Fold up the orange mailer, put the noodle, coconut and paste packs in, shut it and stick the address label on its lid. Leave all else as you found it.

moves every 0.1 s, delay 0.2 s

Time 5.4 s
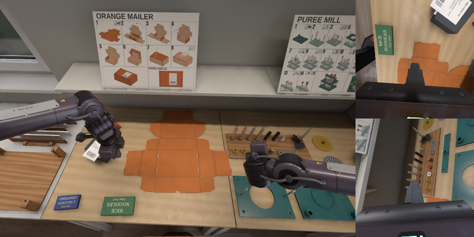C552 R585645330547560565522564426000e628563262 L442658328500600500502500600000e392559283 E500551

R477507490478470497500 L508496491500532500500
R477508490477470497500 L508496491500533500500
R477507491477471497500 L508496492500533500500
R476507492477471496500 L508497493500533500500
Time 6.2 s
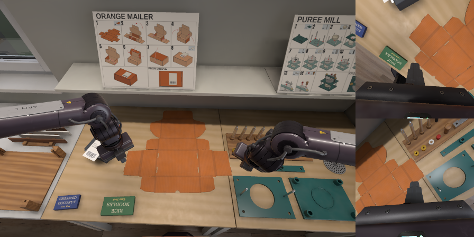C552 R564651322505593537587514454000e625556269 L449656322500600500584500554000e393555285 E500551

R479505492481476498500e471494536 L506497492500527500500
R485504494487483498500e477494527 L504498494500520500500
R492501496493490499500 L502498497500512500500
R497500496496496500500 L501498498
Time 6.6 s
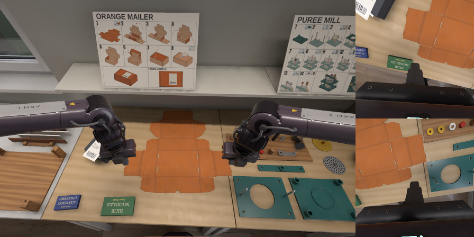C552 R554654319499600507600501491000e615554284 L452655319500600500599500511000e394553286 E500551

R500500498499499500500
hold
hold
hold
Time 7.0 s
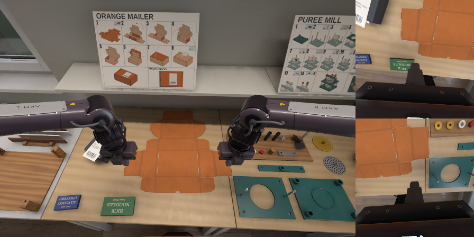C552 R552654318500600500600500500000e612554287 L453654318500600500600500500000e395552287 E500551

R499499499
L500500498
hold
L500499498
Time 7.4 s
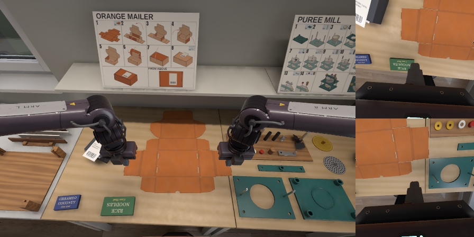C552 R552654318500600500600500500000e612554287 L453654318500600500600500500000e395552287 E500551

hold
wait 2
R500502499 L500501499
R500506499e498506502 L500506499e501507501
R500511499e499512501 L500512499e500514501
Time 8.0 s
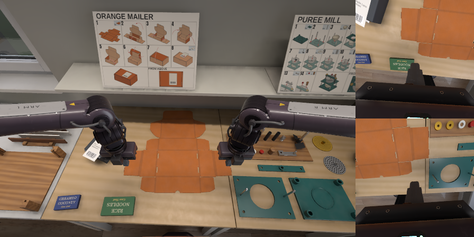C552 R552654318500600500600500500000e611554287 L453654318500600500600500500000e395552287 E500551

R500516499e499518501 L500516499e501518501
R500521499e498520501 L500520499e501520502
R500524499e498521502 L500523499e502521502
R500521499e498521502 L500521499e502520502
